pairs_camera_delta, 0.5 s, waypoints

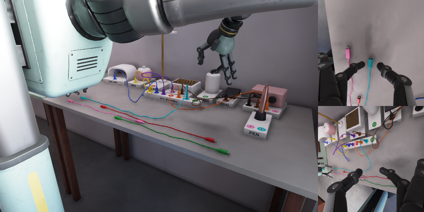R 183 -151 762, -22 58 79, 75 62 -25, 40, tips 0 -30 145, 23 102 129, 0 28 147, -23 103 129. L -428 -84 1116, 0 93 37, 51 -32 80, 28, tips 0 23 145, 23 -100 132, 0 -22 147, -23 -101 131. Base. Camera 1180, -1 -92 -39

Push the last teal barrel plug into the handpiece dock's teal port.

R: position x=+0 y=+0 z=+0 rotation rx=+0.1 ry=+0.0 rz=+0.0 grip=-1 thumb thumb_x=+0 thumb_y=+0 thumb_z=+0 index index_x=+0 index_y=+0 index_z=+0 middle middle_x=+0 middle_y=+0 middle_z=+0 ring ring_x=+0 ring_y=-1 ring_z=+0 | L: position x=+0 y=+5 z=+1 rotation rx=+0.1 ry=-0.1 rz=+0.0 grip=-1 thumb thumb_x=+0 thumb_y=+0 thumb_z=+0 index index_x=+0 index_y=-3 index_z=-3 middle middle_x=+0 middle_y=+0 middle_z=+0 ring ring_x=+0 ring_y=-2 ring_z=-2 | base forward=+0 left=+0 turn_left=+0.0
